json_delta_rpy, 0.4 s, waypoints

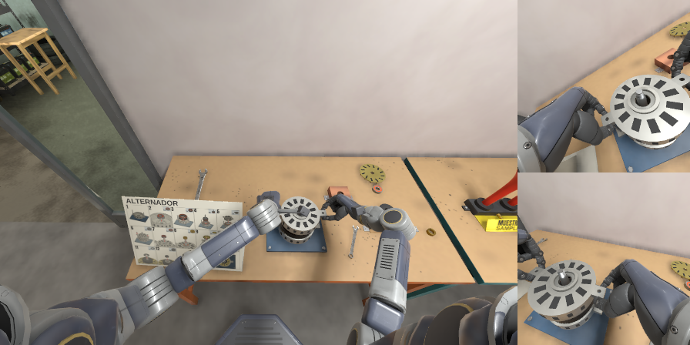R 476 -238 148, 4 56 -83, 100 -1 4, 8, tips 18 30 124, 15 62 125, 6 45 63, -10 43 56, -22 42 51. L 478 -63 152, 4 -16 -99, -100 1 -5, 9, tips 17 -30 124, 16 -62 126, 7 -45 62, -10 -42 56, -22 -42 51. Base. Head 0 50. Camera 111 -1 812, 64 0 -77, 0 -100 0

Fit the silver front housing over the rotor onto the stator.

{"right": {"position": {"x": 0.2, "y": 0.3, "z": -4.0}, "rotation": {"roll": -0.4, "pitch": -1.6, "yaw": -0.2}, "grip": 0.00, "thumb": {"thumb_x": 4.0, "thumb_y": 24.2, "thumb_z": -9.1}, "index": {"index_x": 3.8, "index_y": -23.8, "index_z": -9.9}, "middle": {"middle_x": 0.0, "middle_y": 0.1, "middle_z": 0.1}, "ring": {"ring_x": -0.2, "ring_y": -0.6, "ring_z": 0.2}, "little": {"little_x": 0.4, "little_y": 0.0, "little_z": 0.0}}, "left": {"position": {"x": -0.4, "y": 2.2, "z": -4.7}, "rotation": {"roll": -0.4, "pitch": -1.1, "yaw": 0.6}, "grip": 0.00, "thumb": {"thumb_x": 6.8, "thumb_y": -26.5, "thumb_z": -9.9}, "index": {"index_x": 3.4, "index_y": 24.6, "index_z": -9.8}, "middle": {"middle_x": -0.1, "middle_y": 0.8, "middle_z": 0.6}, "ring": {"ring_x": -0.1, "ring_y": -0.2, "ring_z": -0.1}, "little": {"little_x": 0.6, "little_y": -0.2, "little_z": 0.7}}, "base": {"forward": -0.1, "left": 0.0, "turn_left": 0.0}}
